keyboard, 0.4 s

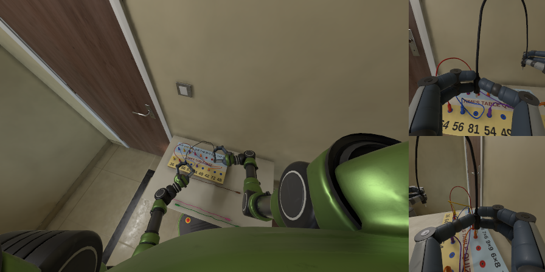R 59 823 403, -85 6 53, 52 -7 85, 4, tips 0 -11 128, 12 10 130, -12 11 130. L -111 823 321, 21 1 98, 97 8 -21, 4, tips 0 11 127, 12 -10 130, -12 -11 130. Base. Camera 1038, 0 84 54, 100 0 0

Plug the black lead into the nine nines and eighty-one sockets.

R> f39 x4 L> f39 x4
